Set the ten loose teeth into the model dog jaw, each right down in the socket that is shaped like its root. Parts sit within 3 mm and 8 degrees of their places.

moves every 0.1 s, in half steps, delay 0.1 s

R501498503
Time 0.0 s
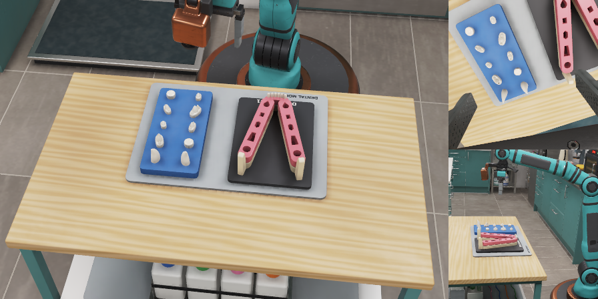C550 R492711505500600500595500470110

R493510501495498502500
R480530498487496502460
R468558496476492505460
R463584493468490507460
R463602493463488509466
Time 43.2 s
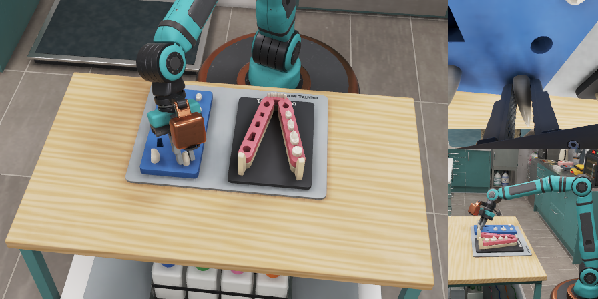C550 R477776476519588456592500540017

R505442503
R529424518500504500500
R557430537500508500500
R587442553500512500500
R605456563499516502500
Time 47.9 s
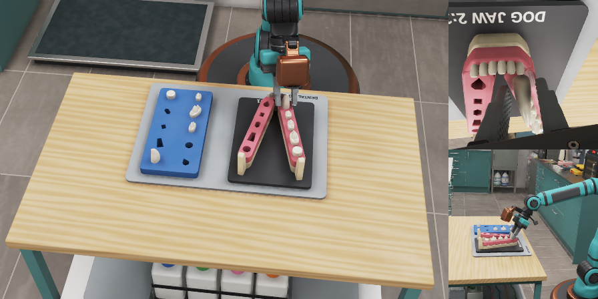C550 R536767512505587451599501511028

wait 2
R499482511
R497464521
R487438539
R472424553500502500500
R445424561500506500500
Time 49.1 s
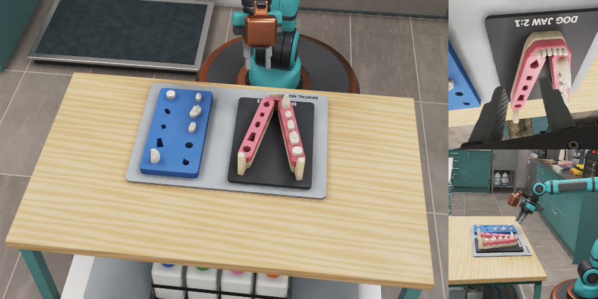C550 R517750527502587450600500505036

R367520533502514501500
R366528531502514501500
R366536526502514501500
R368542523502514501500
R371550517502514501500
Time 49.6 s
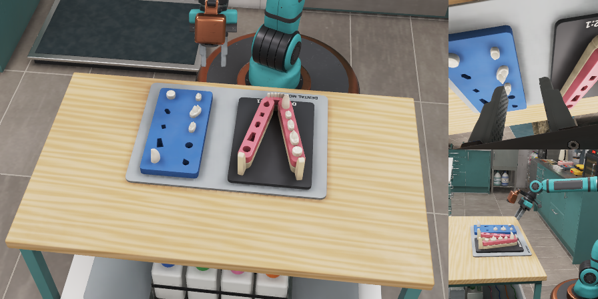C550 R490755533498587451600500496036

R375554515502514501500
R391558506502512501500
R413556500
R446540498
R473522499
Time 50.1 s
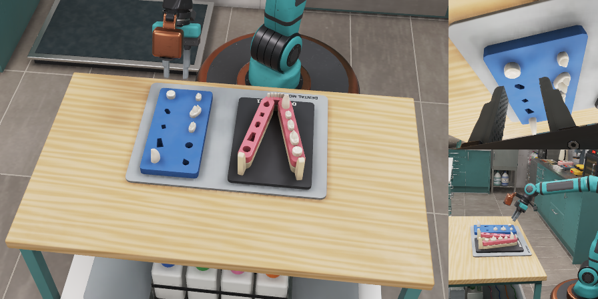C550 R468766534495588452599499488036

hold
R499500502499502502500
R500498500
hold
hold
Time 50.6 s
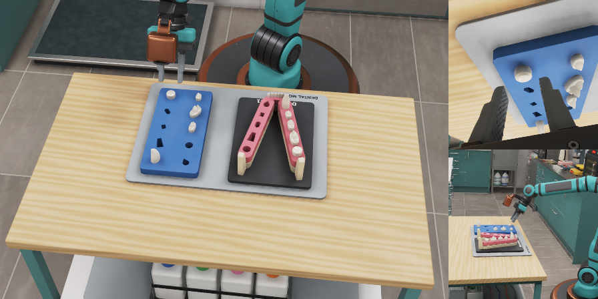C550 R466768534494587452599500487036

R500516491
R499536481
R499546474
R498542476
R499526486
R500510496500500500500
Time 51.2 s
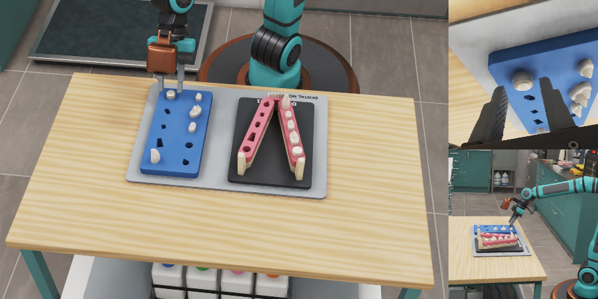C550 R466774530494588452599500487036

hold
R502498501500500500480
hold
hold
hold
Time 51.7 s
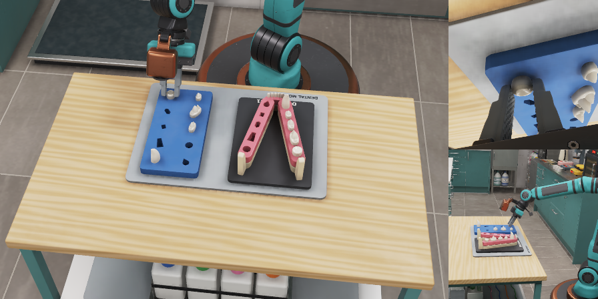C550 R466776529494588452599500487022

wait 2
R502470501
R504442497
R522424478500504500500
R544430454500506500500
R566444427500510500500
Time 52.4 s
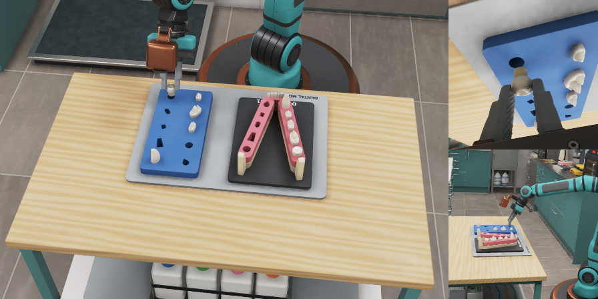C550 R467767528493588452599500486022

R579456411500510500500
R586466404500512500500
R588472400498512499500
R591478399498512499500
R591482399498512499500
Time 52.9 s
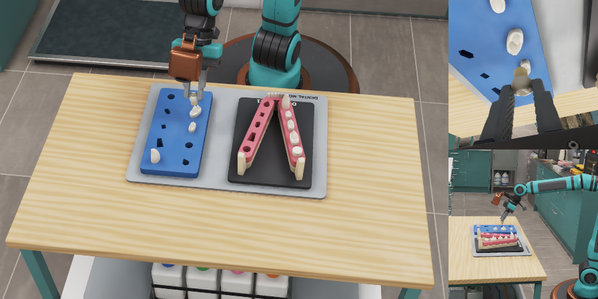C550 R483760509489588454598500478022

R591484399498512499500
R591490399498512499500
R589492398498512499500
R588500400500512500500
R578510413500510500500
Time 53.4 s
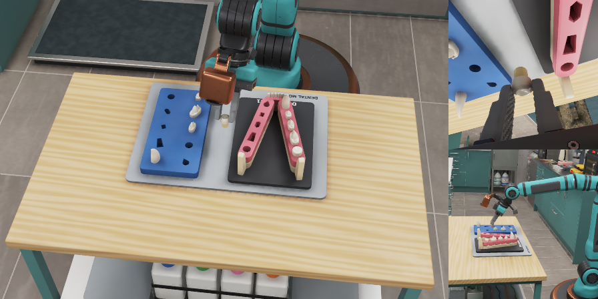C550 R501758489485588454595500469022

R564518430500508500500
R540516458
hold
R506502494
R502498501498500499500
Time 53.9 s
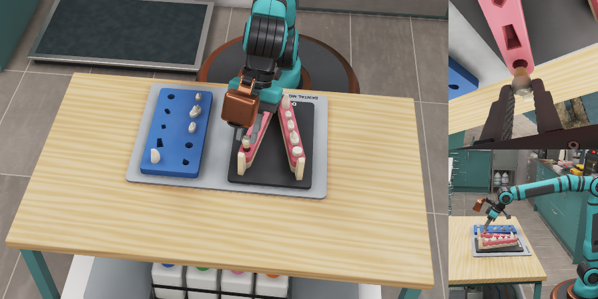C550 R511761477483588456594500465022

hold
hold
R501500503499500502500
R501504503
R501508503496500503500
R501512503
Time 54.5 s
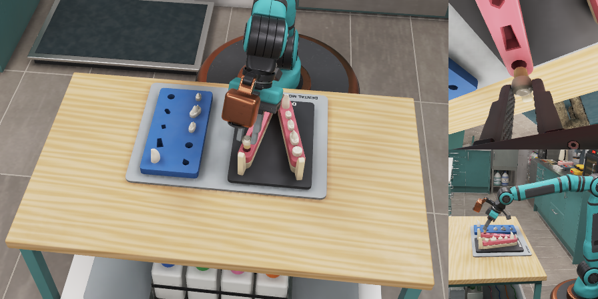C550 R511761477483588455594500465022

R499512502
R499514502
R499514502
R501514503
R501514503
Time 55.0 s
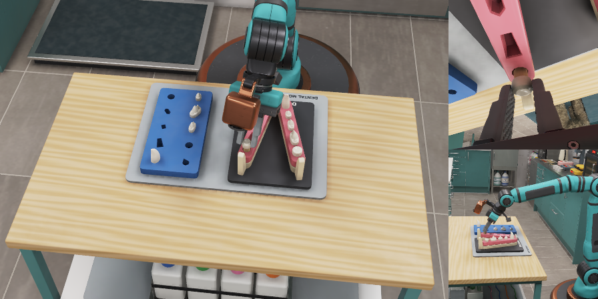C550 R511764477482587454594500465022

R501512503
R499510502
hold
hold
hold
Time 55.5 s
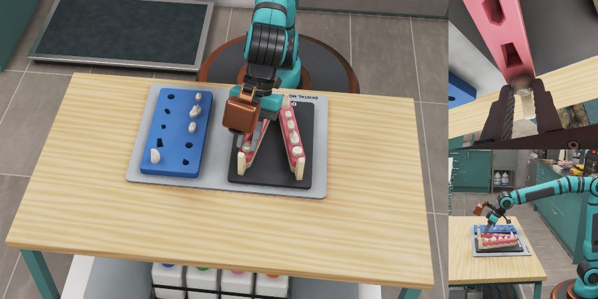C550 R511767477482587454594500465022

R501498503500500500512
hold
hold
hold
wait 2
R503482511
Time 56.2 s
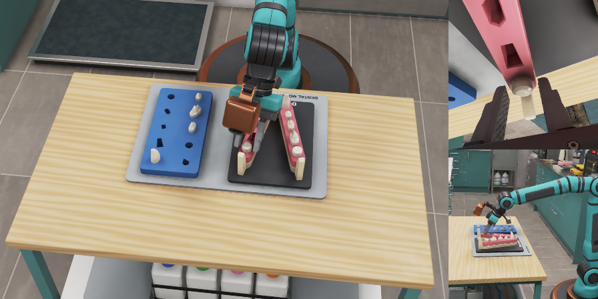C550 R511767477482587454594500465034

R503468523
R492456548500506500500
R472458574500510500500
R451472596501516498500
R434488610501520498500
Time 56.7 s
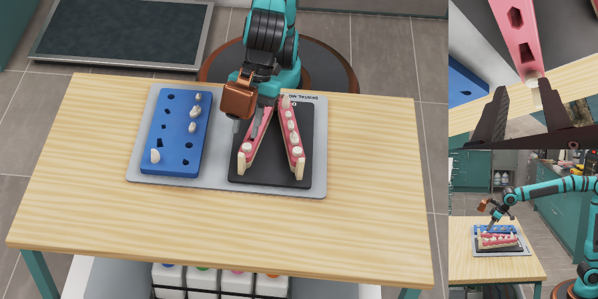C550 R509761485481587454593500462034

R423502613503524499500
R419512613503526499500
R418520610503526499500
R418524605502524501500
R425532589502522501500
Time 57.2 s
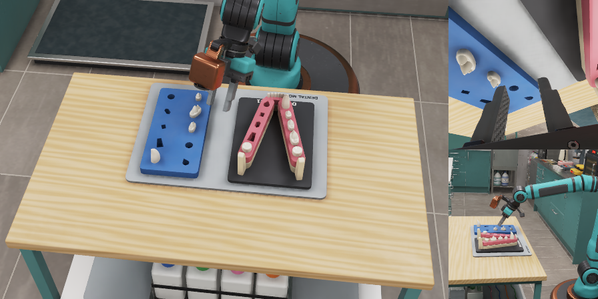C550 R494762507475588459585499448034

R436534570502518501500
R458526543
hold
hold
hold
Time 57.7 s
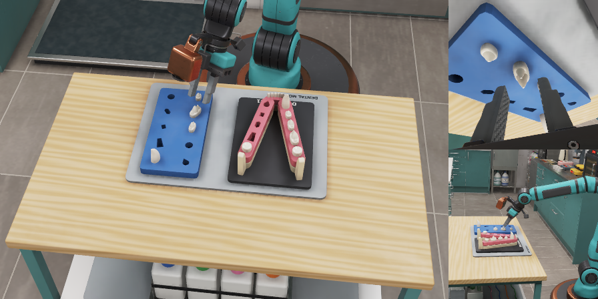C550 R483768518471588462580500440034

hold
R492518493
R487536486
R483548481
R486540483
R491524491
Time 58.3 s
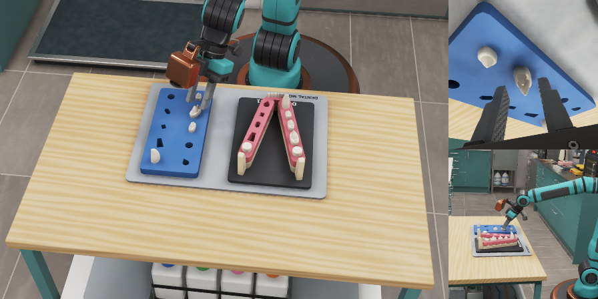C550 R482772516471588462580500440034

R496510495
hold
R500498500500500500480
hold
hold
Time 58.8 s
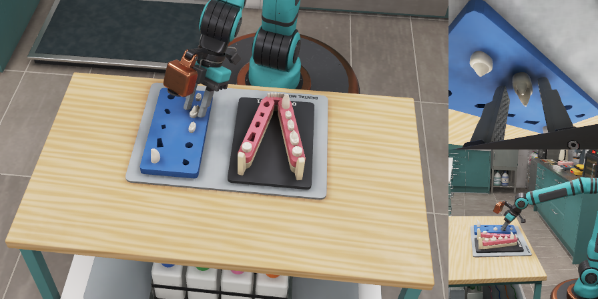C550 R481776514471588462580500440025

R501498503
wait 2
R501470503
R505442498
R522422485500496500500
R545424465500490500500
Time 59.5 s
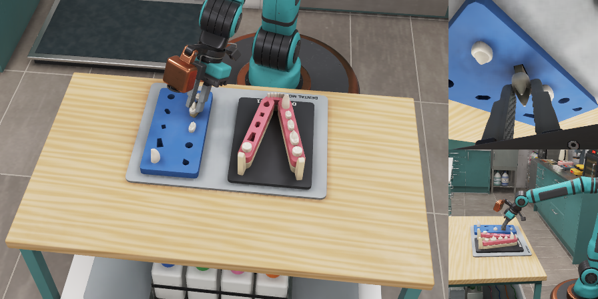C550 R481771514471588462580500440019

R568440444500484500500
R583454429500478500500
R593466424498476499500
R598474419498474499500
R599484420498476499500
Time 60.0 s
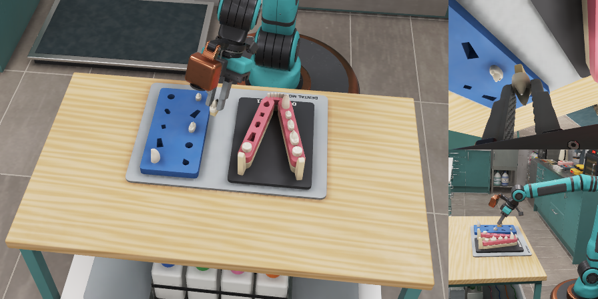C550 R495760502476588459587501450019

R598492419498476499500
R586504431498478499500
R570512445498482499500
R545512465
R523506483
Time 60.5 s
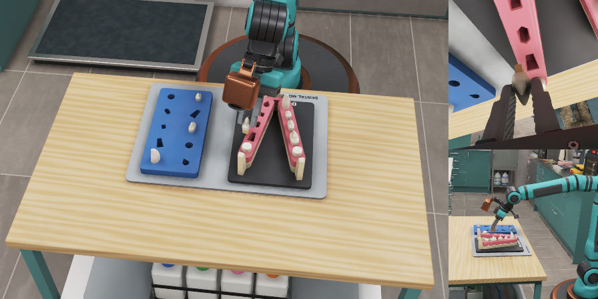C550 R513760488482588455593501464019

hold
hold
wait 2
R499504502
R501508503502498501500
R501512503
